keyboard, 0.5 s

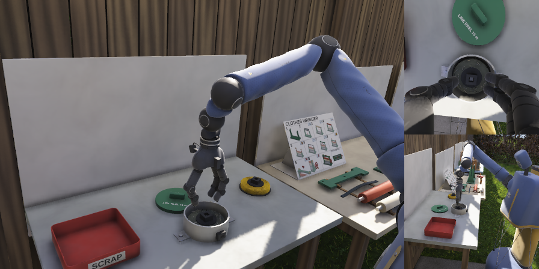R 42 541 897, -1 100 1, 78 0 62, 54, tips 0 -39 177, 15 38 178, -15 37 178. Base. Camera 652, 2 35 94, 100 -6 0

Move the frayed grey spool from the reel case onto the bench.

> d5 f13 s8 e3 x1
